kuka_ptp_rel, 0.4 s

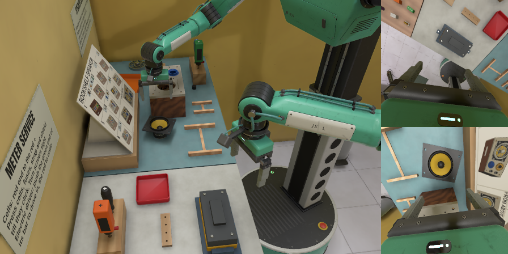R joints 23 39 -35 87 44 -87 136, 553 -347 159, 0 0 -100, 93 -36 0, 110. L joints 54 52 -64 105 68 -92 48, 550 290 333, 0 0 -100, 0 -100 0, 110. Torso joints 929. Base. Camera 938 737 963, -34 -68 -65, -89 46 -1

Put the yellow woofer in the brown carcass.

R: PTP_REL {A1 4.09, A2 -7.45, A3 -6.25, A4 -8.97, A5 -3.39, A6 4.18, A7 -5.80}
R: GRIP(110.0)
L: PTP_REL {A1 -0.03, A2 0.03, A3 -0.01, A4 0.14, A5 -0.04, A6 0.01, A7 0.10}
